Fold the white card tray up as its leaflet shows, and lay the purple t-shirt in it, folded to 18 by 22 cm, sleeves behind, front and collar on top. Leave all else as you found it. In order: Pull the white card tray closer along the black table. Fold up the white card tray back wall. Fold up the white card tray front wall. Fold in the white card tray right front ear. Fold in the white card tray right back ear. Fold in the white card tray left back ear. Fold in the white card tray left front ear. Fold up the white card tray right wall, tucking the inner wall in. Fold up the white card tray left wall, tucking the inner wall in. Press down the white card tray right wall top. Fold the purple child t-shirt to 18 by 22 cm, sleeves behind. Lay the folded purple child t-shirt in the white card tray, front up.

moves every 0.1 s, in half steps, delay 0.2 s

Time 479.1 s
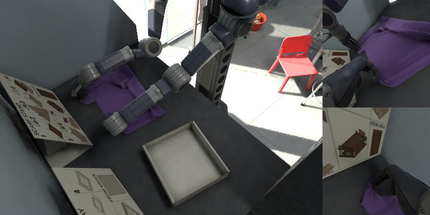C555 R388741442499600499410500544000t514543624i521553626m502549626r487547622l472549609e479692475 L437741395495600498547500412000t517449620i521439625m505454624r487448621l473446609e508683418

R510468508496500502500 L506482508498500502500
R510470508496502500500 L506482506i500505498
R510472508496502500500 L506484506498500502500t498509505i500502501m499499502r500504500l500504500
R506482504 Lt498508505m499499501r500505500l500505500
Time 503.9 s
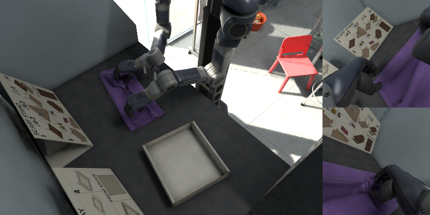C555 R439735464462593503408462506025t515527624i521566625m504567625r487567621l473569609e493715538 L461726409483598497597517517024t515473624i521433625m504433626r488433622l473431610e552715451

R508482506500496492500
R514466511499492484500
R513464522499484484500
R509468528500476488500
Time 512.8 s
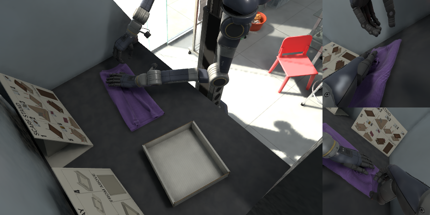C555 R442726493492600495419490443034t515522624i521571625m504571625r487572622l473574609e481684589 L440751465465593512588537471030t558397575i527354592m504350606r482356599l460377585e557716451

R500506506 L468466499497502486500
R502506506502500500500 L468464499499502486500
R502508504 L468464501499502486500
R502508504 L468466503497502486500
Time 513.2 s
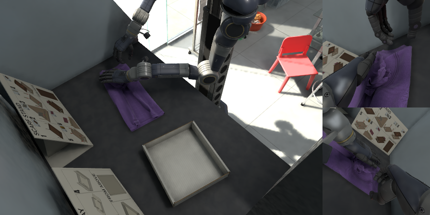C555 R442728494493600495418491443034t515522624i521571625m504571625r487572622l473574609e484684589 L433743465476596511591526469029t556396574i526357596m504347602r482355598l460377585e544714453

R500508506500502498500 L468466505497502484500
R500508506 L468466507499502484500
R500506506 L468466509501500484500
R502506504 L468468511501500484500
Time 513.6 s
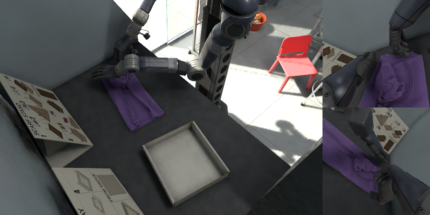C555 R441730495494600496418492444034t515522624i521571625m504571625r487572622l473574609e484683590 L426736466488599510593515467030t556396574i526357596m504347602r482355598l460377585e530708455

R502506502502500500500 L476474509500502488500
R502502502
hold
hold
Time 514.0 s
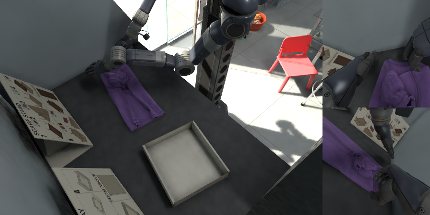C555 R441731496494600496417493444034t515522624i521571625m504571625r487572622l473574609e485683590 L419729468500599511594504467030t556396574i526357596m504347602r482355598l460377585e517700456

hold
hold
Li500500501
Lt512509506i499505507m500503504
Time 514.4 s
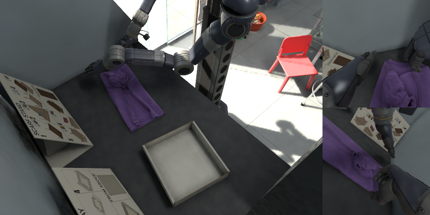C555 R441731496494600496417493444034t515522624i521571625m504571625r487572622l473574609e485683590 L419729468500599511594504466030t556396574i526357596m504347602r482355598l460377585e517700456

Lt523535522i497518517m500514512r501506507l501501502
Lt511565540i496527522m500531520r503516514l503504505
Lt474585543i496526517m500535517r504524517l507510511
Lt445580527i498519509m500530510r504528516l510516515
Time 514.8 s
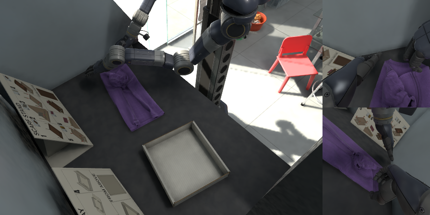C555 R441731496494600496417493444034t515522624i521571625m504571625r487572622l473574609e485683590 L419729468500599511594504466039t574418589i524370610m504357611r483359602l461378586e517700456

Lt451547510r502520509l508514511
Lt474526498r501512505l504507505
Lt489511497m500502500l501503502
R502498500498502500500t500499500i500501500m500501500r500501500l500501500 L500496502t493497500i500502500m500506500r500507501l501504503
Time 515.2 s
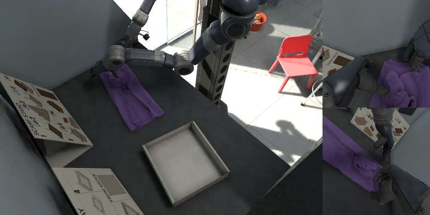C555 R441731496494600496417493444034t515522624i521571625m504571625r487572622l473574609e485683590 L419729468500599511594504466094t524504625i521398625m504392625r487390621l471394601e517700456

R502498502496514498500 L496490504502502500500t495488501i500509500m500513500r500513500l501509505
R500498502496528498500 L490484508504504500500t498487500m500512500
R500498502494532498500e527534477 L488480508504504500500t500490499i500506498m500512500r500511500l501507503
R500498504494532496500 L488480510504504500500t500490500i500507499m500512500r500512500l501506503
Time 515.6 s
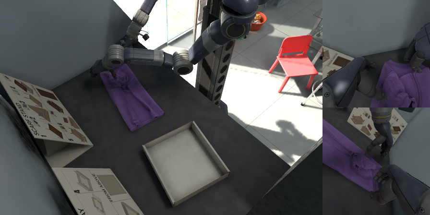C555 R441731497495600495413493451035t515522624i521572625m504572625r487573622l473574609e487684590 L418728468500599512594504465082t515501625i521406627m504403625r487402622l472401605e516700456

R500498504494532496500 L488480510502504500500t500487500i500511500m500512500r500512500l500512503
R500498502494532496500 L488482510502504500500t500487500i500512500m500512500r500511500l500517502
R500498504494532496500 L488482510504504500500t500489500i500512500m500512500r500512500l500514500
R500498504494532498500 L488482508504504500500t500498500i500502500m500501500r500506500l500505500
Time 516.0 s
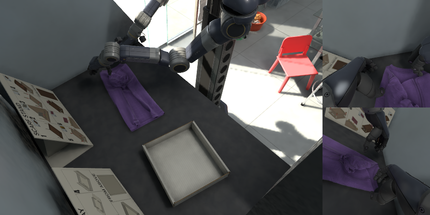C555 R440731497495600491404493474036t515521624i521572625m504572625r487573622l473574609e493691584 L415724471501599514593504463055t515487624i521417626m504418625r487417622l472414609e512696456

R500498502496530498500e509526472 L488482508504504500500t501485497i500508499m500504499r500505500l500503500
R500500502496530496500 L488482510504506500500t500501500i500501500m500501500
R500502502494532496500 L486484511502506500500t501489498i500509499m500506499
R500502502496532498500 L486484513502506500500t499504501i500501500m500502500
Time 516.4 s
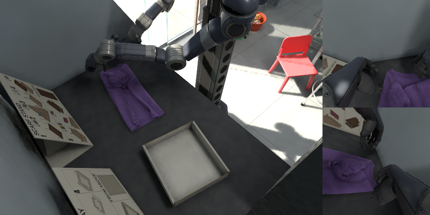C555 R440731498495599488400495498036t515521624i521572625m504572625r487573622l473574609e497698578 L412720473502599517591505459033t516475623i521427625m504425625r487426622l472424609e508692456

R500502502496532500500 L487488515502506500500t500492499i500505500m500502500
R498502502496532500500 L487492517500506498500t499506501i500497501m500499501
R500504500498532500500 L487492519498508498500
R500504500498532500500e494522462 L489494516498508500500i500497500
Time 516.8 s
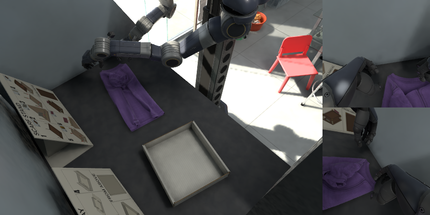C555 R439731498493599485403497523036t515521624i521572625m504572625r487573622l473574609e499703570 L408718476504598518589505455027t515472623i521431625m504428625r487427622l472425609e504687456

R500504500496532500500 L494496510
R500504500496532500500
R500504500498532500500 L504498500
R498504500498532500500
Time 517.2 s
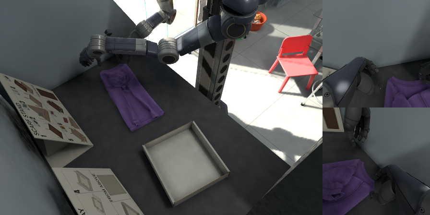C555 R438733498489598485412498547036t515521624i521572625m504572625r487573622l473574609e499708562 L406717479505598517587504451036t515479624i521428625m504427625r487427622l472425609e500682457

R498504500498532500500
R500504500498532500500
R500504500496532500500
R500504500496528500500
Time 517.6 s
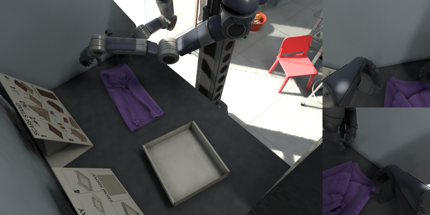C555 R437734499486598486426499567036t515521624i521572625m504572625r487573622l473574609e499712553 L406717479505598517587504451036t515479624i521428625m504427625r487427622l472425609e500682457

R500502500498516500500
hold
hold
hold
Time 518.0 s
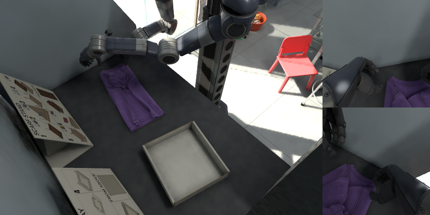C555 R437735498484598487438500579036t515521624i521572625m504572625r487573622l473574609e499714546 L406717479505598517587504451036t515479624i521428625m504427625r487427622l472425609e500682457

R502506500
R502514500
R502518502
R502518502
R502516502
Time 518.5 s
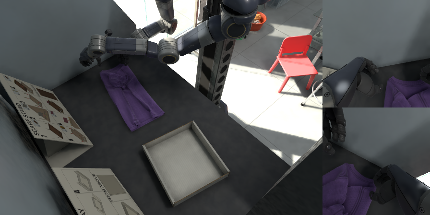C555 R437736499484598487438500579036t515521624i521572625m504572625r487573622l473574609e499714547 L406717479505598517587504451036t515479624i521428625m504427625r487427622l472425609e500682457

R502516502
R502510500
hold
hold
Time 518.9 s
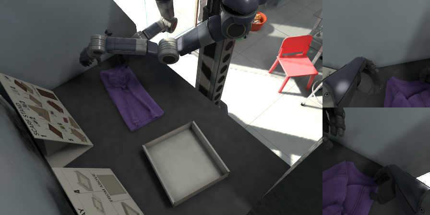C555 R437740499484598487438500578036t515521624i521572625m504572625r487573622l473574609e500713549 L406717479505598517587504451036t515479624i521428625m504427625r487427622l472425609e500682457

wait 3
R502500500
R502504500t500500501
hold
R502504500
